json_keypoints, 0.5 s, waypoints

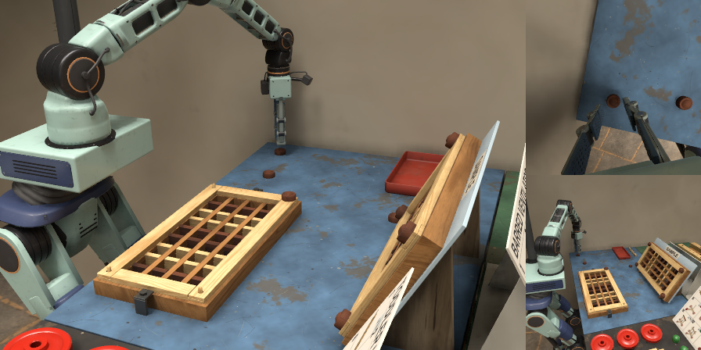R 235 603 59, 0 0 -100, 50 -87 0, 44. Base. Camera 941 -994 658, -40 83 -38, 91 42 -3
{"arm": {"points": [235.2, 602.4, 179.0, 218.7, 630.3, 59.1, 250.9, 574.8, 58.9]}, "base": [0.0, 0.0, 0.000]}

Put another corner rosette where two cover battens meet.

{"arm": {"points": [235.0, 602.3, 145.4, 218.5, 630.2, 25.5, 250.6, 574.7, 25.3]}}
